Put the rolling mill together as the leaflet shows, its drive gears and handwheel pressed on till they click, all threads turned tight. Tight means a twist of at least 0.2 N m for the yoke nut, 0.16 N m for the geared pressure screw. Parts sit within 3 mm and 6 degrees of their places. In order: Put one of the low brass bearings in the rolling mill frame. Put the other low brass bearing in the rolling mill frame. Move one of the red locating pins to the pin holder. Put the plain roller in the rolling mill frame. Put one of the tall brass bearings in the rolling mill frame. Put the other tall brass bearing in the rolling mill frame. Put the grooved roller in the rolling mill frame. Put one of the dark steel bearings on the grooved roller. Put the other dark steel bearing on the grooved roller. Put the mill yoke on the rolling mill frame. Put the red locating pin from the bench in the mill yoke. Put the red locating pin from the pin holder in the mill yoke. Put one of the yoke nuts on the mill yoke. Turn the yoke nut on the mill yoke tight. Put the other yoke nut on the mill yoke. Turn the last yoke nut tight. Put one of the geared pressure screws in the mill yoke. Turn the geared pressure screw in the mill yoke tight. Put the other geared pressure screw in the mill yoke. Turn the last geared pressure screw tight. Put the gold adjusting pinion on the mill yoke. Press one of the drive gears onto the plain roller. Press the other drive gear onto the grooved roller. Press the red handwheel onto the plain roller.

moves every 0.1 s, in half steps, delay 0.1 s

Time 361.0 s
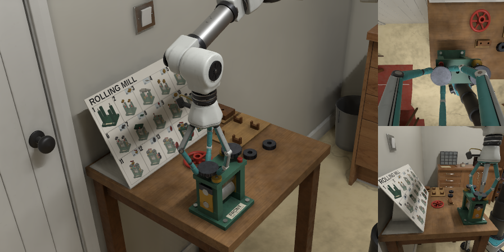C533 R499702508500600500596500529049t500469698i529512699m476520699e546602579

R502498496
Ri475500494m513478494
hold
hold
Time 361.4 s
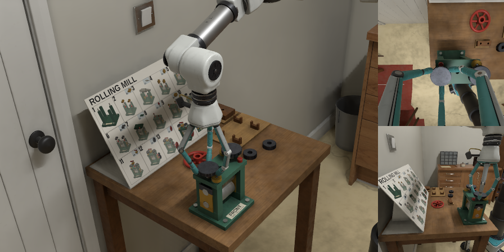C533 R499702509500600500594500535049t500469698i527514699m473517699e547602579

Rt500508498i488499497m509489497
Rt500501500i501496500m501499500
Rt500499500i504496500m500501500
Rt500499500i504497500m499501500
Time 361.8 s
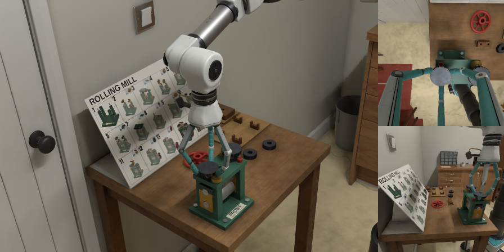C533 R499702509500600500594500535052t500468699i526517699m472517699e546602579

Rt500498500i502498500m498501500
Rt500498500i502499500m497502500
Rt500497500i503500500m497502500
hold
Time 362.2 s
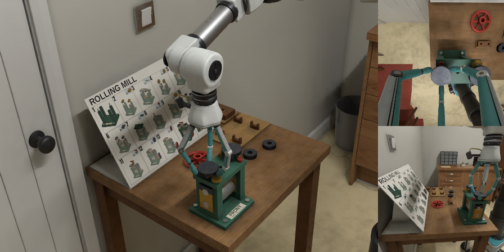C533 R499702508500600500594500535057t500466699i531516699m470519699e546602578

Ri502502500m498501500
Rt500498500i501502500m498500500
Ri501502500
Rt500498500i501502500
Rt500499501
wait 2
R502476498
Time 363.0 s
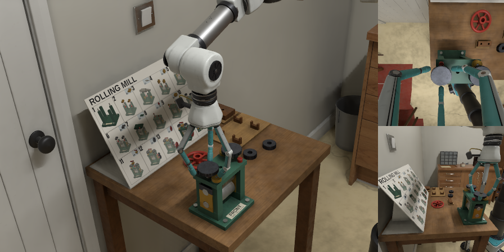C533 R499702508500600500594500535064t500462700i533519699m467520699e546602579

R502454506
R503448544500504500500
R506458591502510500500
R509478633500518500500
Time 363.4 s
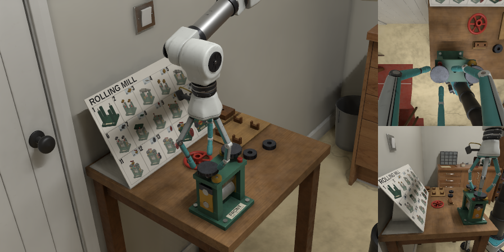C533 R499696511500600500594500534064t500462700i533519699m467520699e547600581

R509494657500524500500
R511504665500528500500
R511508667500532500500
R511510667502536500500
